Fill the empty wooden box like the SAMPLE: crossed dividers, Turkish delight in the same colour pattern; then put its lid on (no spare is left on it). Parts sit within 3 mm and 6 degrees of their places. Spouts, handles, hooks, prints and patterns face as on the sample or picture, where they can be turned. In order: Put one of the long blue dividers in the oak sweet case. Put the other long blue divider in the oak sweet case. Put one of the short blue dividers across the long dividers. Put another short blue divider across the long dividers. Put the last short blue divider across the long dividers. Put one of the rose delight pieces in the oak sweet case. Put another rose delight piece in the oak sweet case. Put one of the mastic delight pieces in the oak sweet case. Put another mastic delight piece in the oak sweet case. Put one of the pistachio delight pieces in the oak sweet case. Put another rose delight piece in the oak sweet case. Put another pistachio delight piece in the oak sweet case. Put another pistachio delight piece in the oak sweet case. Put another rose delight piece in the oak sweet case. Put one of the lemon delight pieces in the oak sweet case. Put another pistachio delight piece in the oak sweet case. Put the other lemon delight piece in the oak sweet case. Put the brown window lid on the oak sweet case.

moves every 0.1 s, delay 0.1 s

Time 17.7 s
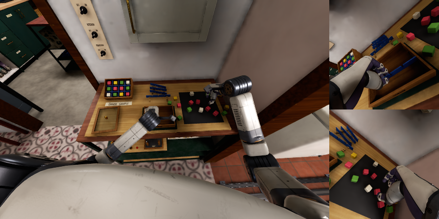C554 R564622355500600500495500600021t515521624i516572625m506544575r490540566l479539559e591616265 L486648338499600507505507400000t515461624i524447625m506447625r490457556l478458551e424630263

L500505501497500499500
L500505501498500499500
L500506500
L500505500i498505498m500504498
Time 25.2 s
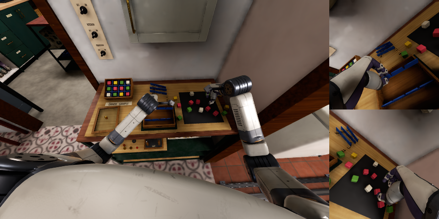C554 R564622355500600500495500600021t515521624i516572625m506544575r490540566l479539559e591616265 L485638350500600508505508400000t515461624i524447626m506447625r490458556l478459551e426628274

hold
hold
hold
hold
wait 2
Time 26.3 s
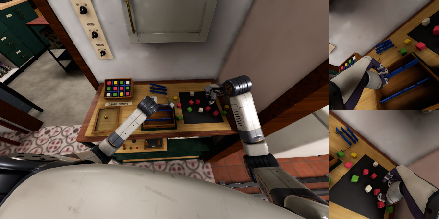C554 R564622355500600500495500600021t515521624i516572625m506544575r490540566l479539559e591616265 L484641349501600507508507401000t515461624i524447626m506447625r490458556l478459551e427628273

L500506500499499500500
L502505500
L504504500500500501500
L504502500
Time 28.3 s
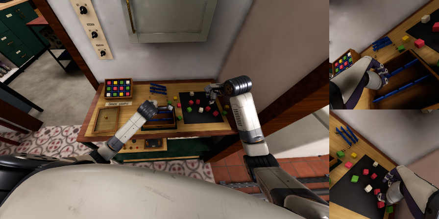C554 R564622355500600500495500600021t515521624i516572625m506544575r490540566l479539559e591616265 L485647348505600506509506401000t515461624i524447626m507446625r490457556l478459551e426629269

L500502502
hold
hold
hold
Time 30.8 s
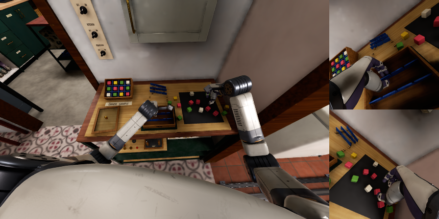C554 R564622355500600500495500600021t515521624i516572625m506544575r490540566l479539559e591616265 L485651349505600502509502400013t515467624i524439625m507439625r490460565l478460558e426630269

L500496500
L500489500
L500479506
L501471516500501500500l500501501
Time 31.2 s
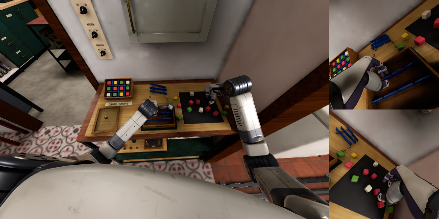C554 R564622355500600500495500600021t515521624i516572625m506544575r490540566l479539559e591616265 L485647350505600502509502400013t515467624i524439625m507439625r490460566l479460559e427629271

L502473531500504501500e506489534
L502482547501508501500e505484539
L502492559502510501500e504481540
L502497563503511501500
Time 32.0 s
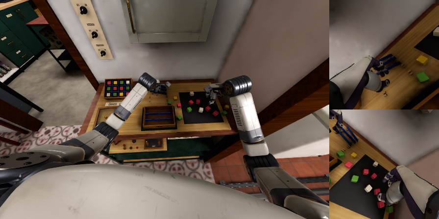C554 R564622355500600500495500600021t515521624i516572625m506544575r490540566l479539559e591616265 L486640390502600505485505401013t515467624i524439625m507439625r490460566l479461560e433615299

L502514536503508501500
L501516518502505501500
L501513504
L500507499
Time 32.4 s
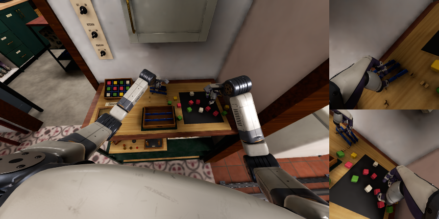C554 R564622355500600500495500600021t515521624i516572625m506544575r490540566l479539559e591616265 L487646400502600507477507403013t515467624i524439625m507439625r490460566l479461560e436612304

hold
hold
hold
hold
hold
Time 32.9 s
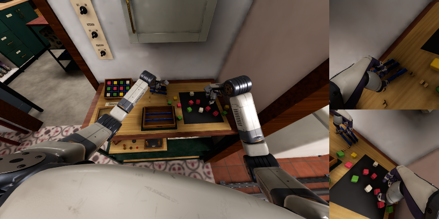C554 R564622355500600500495500600021t515521624i516572625m506544575r490540566l479539559e591616265 L487646400502600507477507403013t515467624i524439625m507439625r490460566l479461560e436612303

hold
L500507501
L500514501
L500518500
L500515500
L500510500
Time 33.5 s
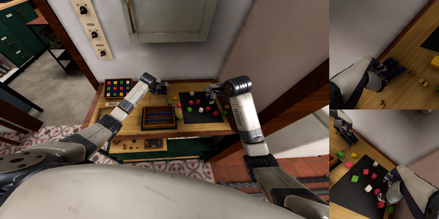C554 R564622355500600500495500600021t515521624i516572625m506544575r490540566l479539559e591616265 L487650400502600507477507403013t515467624i524439625m507439625r490460566l479461560e437613303

hold
hold
Lt500495500i499505500m500504500
hold
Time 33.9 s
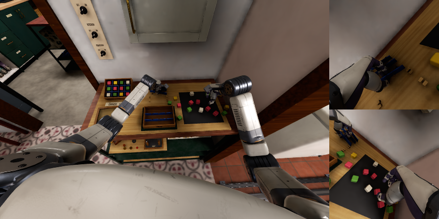C554 R564622355500600500495500600021t515521624i516572625m506544575r490540566l479539559e591616265 L487653400502600507477507403013t515467624i524439625m507439625r490460566l479461560e437613302

Lt500495500i500505500m500505500
Lt500496500i500505500m500505500
Lt500496500i500505500m500505500
Lt500496500i500505500m500505500
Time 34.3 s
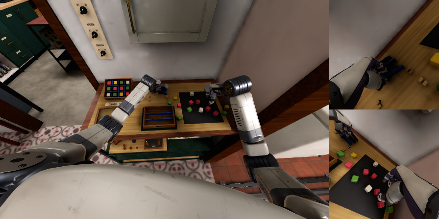C554 R564622355500600500495500600021t515521624i516572625m506544575r490540566l479539559e591616265 L487653400502600507477507403001t515462625i524445626m507445625r490460566l479461560e437613302

Lt501497499i499502499m500501499l500500499
Lt501492497i499503498m499502498r500500498l500499498
Lt501489495i499504497m499503497r500500497l501500497
Lt501490496i499504498r500500497l501499497
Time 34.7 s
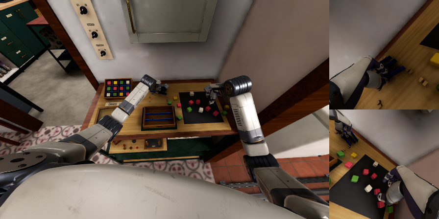C554 R564622355500600500495500600021t515521624i516572625m506544575r490540566l479539559e591616265 L487653400502600507477507403000t515461624i524447625m506446625r490460565l478461559e437613302

L500499500t501490497i499506498m500505498r500500497
L500497500r500500497l501500498
L500493500r500500497l500500498
L500486500
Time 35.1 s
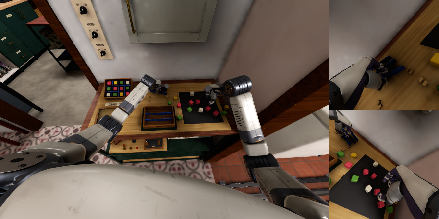C554 R564622355500600500495500600021t515521624i516572625m506544575r490540566l479539559e591616265 L487652400502600507477507403000t515460624i524447625m507446625r490460561l479461555e437613302

L500480500500501500500r500499497l500500498
L500475497500503500500
L498475492500506500500r500499497l500499498
L497479483500512500500
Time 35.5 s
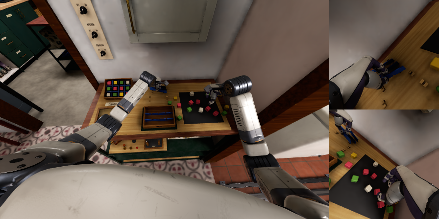C554 R564622355500600500495500600021t515521624i516572625m506544575r490540566l479539559e591616265 L487644399502600507475508403000t515460624i524447625m507446625r490459558l479460553e434612303

L496485476500517499500
L495490471500520499500r499499499l500499499
L495493470500520500500
L495496469499520500500
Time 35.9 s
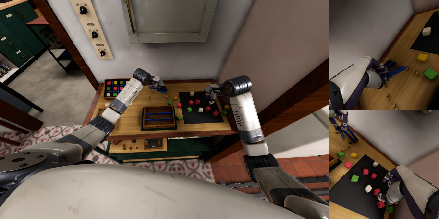C554 R564622355500600500495500600021t515521624i516572625m506544575r490540566l479539559e591616265 L485638390504600507454508411000t515460624i524447625m507446625r490458556l478459552e424613299

L496497469499520500500
L495497469500521500500
L495498469500521500500
L495498470500520499500
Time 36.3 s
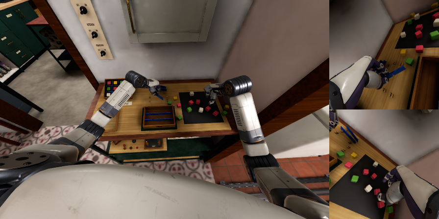C554 R564622355500600500495500600021t515521624i516572625m506544575r490540566l479539559e591616265 L483637377505600506432508427000t515460624i524447625m507446625r490458556l478459551e414612295

L496499470499520499500
L496499469499520500500
L495500469499520500500
L495500469500520500500
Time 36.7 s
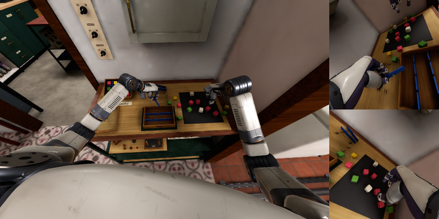C554 R564622355500600500495500600021t515521624i516572625m506544575r490540566l479539559e591616265 L482636367507600505417508446000t515460624i524447625m507446625r490458556l478459551e408611292

L495501470500520499500
L495502470499521500500
L495502470499520500500
L496504471499519500500
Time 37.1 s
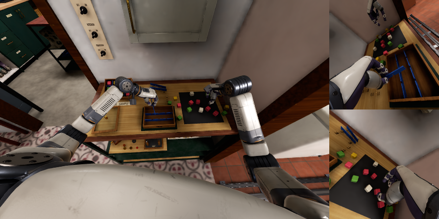C554 R564622355500600500495500600021t515521624i516572625m506544575r490540566l479539559e591616265 L480637353508600502404508474000t515460624i524447625m507446625r490458556l478459551e401609288

L497505473500517500500
L497506480500512500500
L498506487499506500500
L499504494499502500500t502490496r500499499
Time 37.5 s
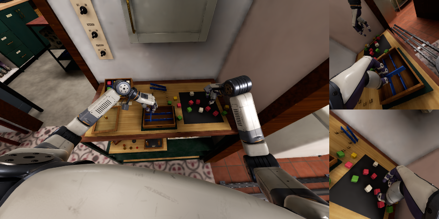C554 R564622355500600500495500600021t515521624i516572625m506544575r490540566l479539559e591616265 L479639344508600501401508494000t515460624i524447625m507446625r490458556l478459551e398608285

hold
hold
hold
hold
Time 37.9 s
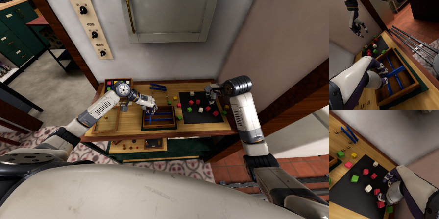C554 R564622355500600500495500600021t515521624i516572625m506544575r490540566l479539559e591616265 L479639343508600500400508495000t515460624i524447625m507446625r490457556l478459551e398608285

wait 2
L500502501502498500500
L501504501504497500500
L501505501506496500500
L501505500506496500500
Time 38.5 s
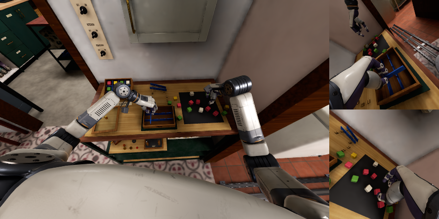C554 R564622355500600500495500600021t515521624i516572625m506544575r490540566l479539559e591616265 L479641343508600505401508492000t515460624i524447625m507446625r490457556l478459551e397609283

L501505500505497500500
L500506499
L500504498
L500503496
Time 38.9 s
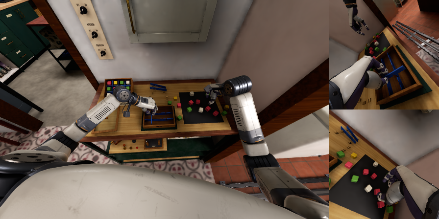C554 R564622355500600500495500600021t515521624i516572625m506544575r490540566l479539559e591616265 L479643343508599509401509489000t515460624i524447625m507446625r490457556l478459551e396610281

L500501496
L500501498
L500502499498500500500
L501504500496500500500
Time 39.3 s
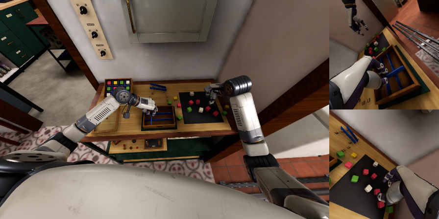C554 R564622355500600500495500600021t515521624i516572625m506544575r490540566l479539559e591616265 L479643342508599509401509489000t515460624i524447625m507446625r490457556l478459551e396610280

L500504502495500500500
L500504502496500500500
hold
hold
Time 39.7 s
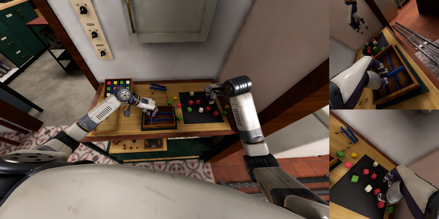C554 R564622355500600500495500600021t515521624i516572625m506544575r490540566l479539559e591616265 L479645343508600504401508489000t515460624i524447625m507446625r490457556l478459551e397610282

L500500501
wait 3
L500503500
L501506500499500500500
L501508500
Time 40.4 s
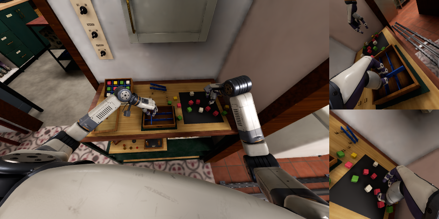C554 R564622355500600500495500600021t515521624i516572625m506544575r490540566l479539559e591616265 L479646343508600503401508489000t515460624i524447625m507446625r490457556l478459551e398610282

L500508500
L500507500
L500507500
L500506500
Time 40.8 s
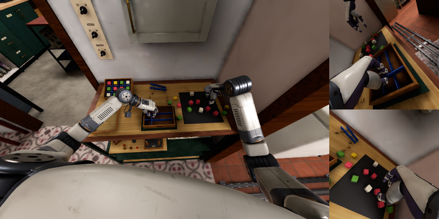C554 R564622355500600500495500600021t515521624i516572625m506544575r490540566l479539559e591616265 L479648343508600503401508489000t515460624i524447625m507446625r490457556l478459551e398611281

L499505500t502490497i498505498m499506497
L500505500
L500505500
L500506500
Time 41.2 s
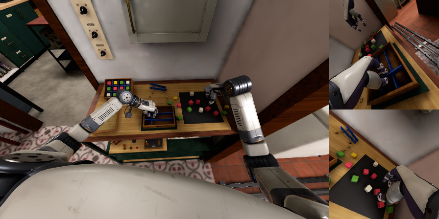C554 R564622355500600500495500600021t515521624i516572625m506544575r490540566l479539559e591616265 L479650343508600503401508489000t515460624i524447625m506446625r490457556l478459551e398611281

L500506500t502492498i499504499m500504498
Lt501497499i500501499m500501499
L500502500t500501500i500499500m500499500
Lt500503500i500497500m500496501
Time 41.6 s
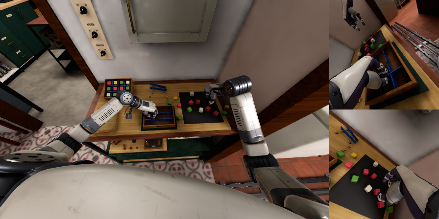C554 R564622355500600500495500600021t515521624i516572625m506544575r490540566l479539559e591616265 L479652343508600503401508489000t515461624i524446625m506446625r490457556l478459551e399612280

Lt500505500i500495500m500495500
Lt500506500i500494500m500495500r500501504l500501502
Lt500503500r500501503l501502505
Lr500502507l500501504
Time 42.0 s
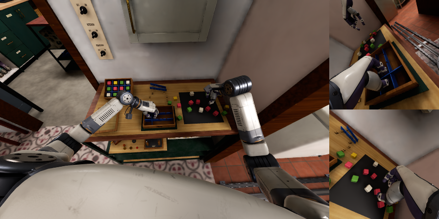C554 R564622355500600500495500600021t515521624i516572625m506544575r490540566l479539559e591616265 L479652343508600503401508489012t515467624i524440625m506440625r490458558l478460553e399612280

Lr500501504
Ll500500502
Lr500500502
Lr500500502l501500502
Lr500500502
Lr500500502l500500502
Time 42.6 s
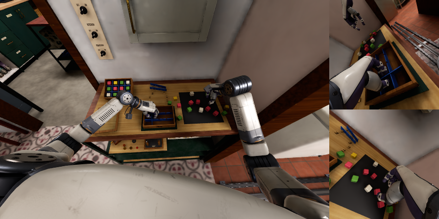C554 R564622355500600500495500600021t515521624i516572625m506544575r490540566l479539559e591616265 L479652343508600503401508489012t515467624i524440625m506440625r490459564l478460558e399612280

L500496500l500500501
L500489500
L500479505500499500500r500500501l501501501
L501471513500497500500
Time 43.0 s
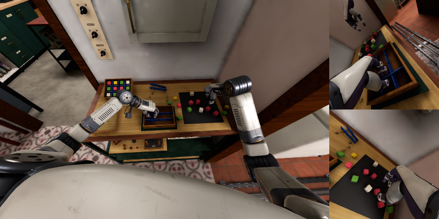C554 R564622355500600500495500600021t515521624i516572625m506544575r490540566l479539559e591616265 L479648343508600503401508488012t515467624i524440625m506440625r490460566l478460559e398611281

L503472527500490500500
L505482541500481500500
L506492550499474500500
L507496554500471500500
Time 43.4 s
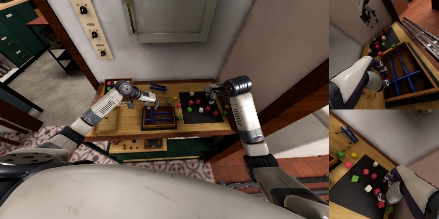C554 R564622355500600500495500600021t515521624i516572625m506544575r490540566l479539559e591616265 L481640358507600504406508467012t515467624i524440625m506440625r490460566l479461560e403610289

L507498554500470500500
L507499554500469500500
L507500555500468499500
L507501555501469500500
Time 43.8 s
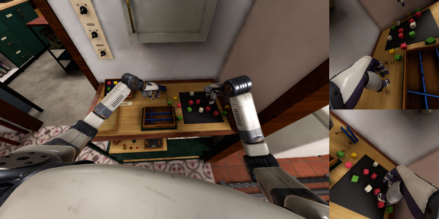C554 R564622355500600500495500600021t515521624i516572625m506544575r490540566l479539559e591616265 L483639379506600505427508432012t515467624i524439625m506440625r490460566l479461560e415611297

L507502555501469500500
L507504555500469500500
L506507552500470500500
L506510548501472500500
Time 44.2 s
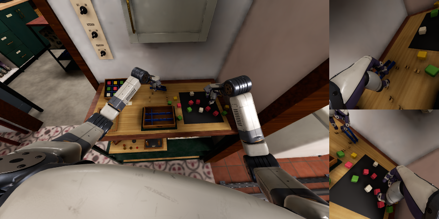C554 R564622355500600500495500600021t515521624i516572625m506544575r490540566l479539559e591616265 L485641400504600506461507408012t515467624i524439625m506440625r490460566l479461560e431609306

L504513534501478501500
L502515517501487501500
L500513505
hold
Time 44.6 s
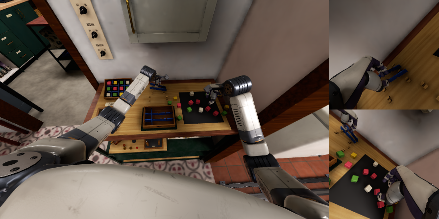C554 R564622355500600500495500600021t515521624i516572625m506544575r490540566l479539559e591616265 L486646409502600507480507402012t515467624i524439625m506440625r490460566l479461560e441606309

hold
hold
hold
hold
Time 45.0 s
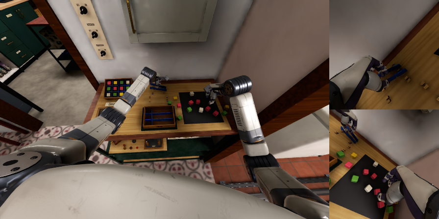C554 R564622355500600500495500600021t515521624i516572625m506544575r490540566l479539559e591616265 L486646409502600508480508402012t515467624i524439625m506440625r490460566l479461560e441607309

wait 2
L500507500
L500514500
L500517500
L500515500
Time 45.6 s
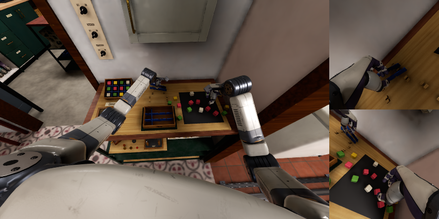C554 R564622355500600500495500600021t515521624i516572625m506544575r490540566l479539559e591616265 L486650409502600508480508402012t515467624i524439625m506440625r490460566l479461560e441607309

L501510500
hold
hold
Lt500495500i500505500m500504500
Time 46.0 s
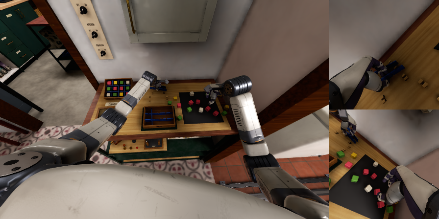C554 R564622355500600500495500600021t515521624i516572625m506544575r490540566l479539559e591616265 L486653409502600508480508402012t515467624i524439625m506440625r490460566l479461560e442608309

hold
Lt500495500i500505500m500505500
Lt500495500i500506500m500505500
Lt500496500i500505500m500505500
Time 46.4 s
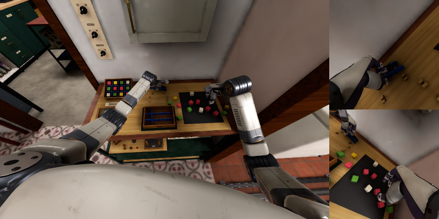C554 R564622355500600500495500600021t515521624i516572625m506544575r490540566l479539559e591616265 L486653409502600508480508402001t515462625i524445626m506445625r490460566l479461560e442608309

Lt500499499i500501499m500500499
Lt501494497i499502498m500501498r500500499l500500499
Lt501489496i498504498m499503498r500500497l501500497
hold
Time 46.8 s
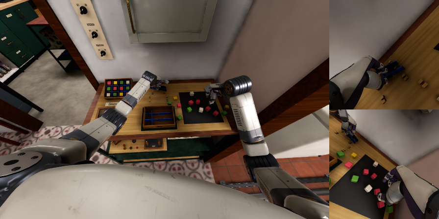C554 R564622355500600500495500600021t515521624i516572625m506544575r490540566l479539559e591616265 L486653409502600508480508402000t515460624i524446625m506445625r490460565l479461559e442608309

Lt501491497r500500497l501499497
L500499499i499505498m500504498r500500497l501500497
L500497500
L500493500r500500497l500500498
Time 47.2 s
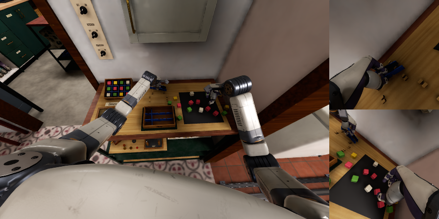C554 R564622355500600500495500600021t515521624i516572625m506544575r490540566l479539559e591616265 L486652409502600508480508402000t515460624i523446625m506446625r490460561l479461555e442608308

L500486500
L500480499r500499497l500500498
L500475495500502500500
L500473489500506500500r500499498l500499498
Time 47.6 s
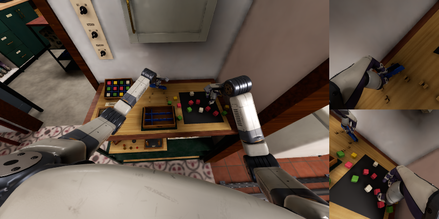C554 R564622355500600500495500600021t515521624i516572625m506544575r490540566l479539559e591616265 L487645409502600508480508402000t515460624i523446625m506446625r490459558l479461553e440607309

L500478479500512500500
L501486471499517500500r500499498
L501491466499520500500
L502494465500521499500r499499499l500499499
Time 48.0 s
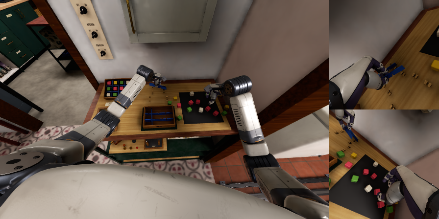C554 R564622355500600500495500600021t515521624i516572625m506544575r490540566l479539559e591616265 L487639399503600507461508408000t515460624i523446625m506446625r490458556l479460551e432609305

L502495465500521499500
L502496465500521500500
L502497465499521500500
L501499464499522500500
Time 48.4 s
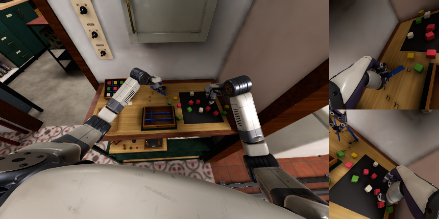C554 R564622355500600500495500600021t515521624i516572625m506544575r490540566l479539559e591616265 L488637385505600507436508423000t515460624i523446625m506446625r490458556l478459551e422611300

L501499465499521499500
L502499465500521499500
L502499465500521500500
L502500464499521500500
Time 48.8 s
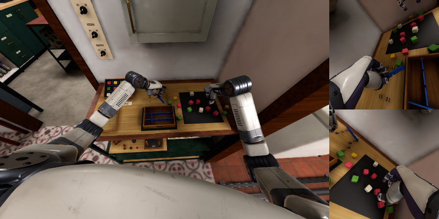C554 R564622355500600500495500600021t515521624i516572625m506544575r490540566l479539559e591616265 L489636371507600505417509445000t515460624i523446625m506446625r490458556l478459551e415612295

L502501464499521500500
L502501465499521500500
L501501465500521500500
L502502465500520499500
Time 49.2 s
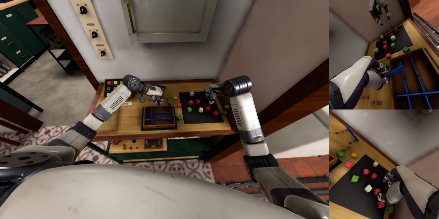C554 R564622355500600500495500600021t515521624i516572625m506544575r490540566l479539559e591616265 L489637356508600503405508470000t515460624i523446625m506446625r490458556l478459551e409611292

L502504467499519499500
L502505470499518500500
L501506479499512500500
L501506487500506500500
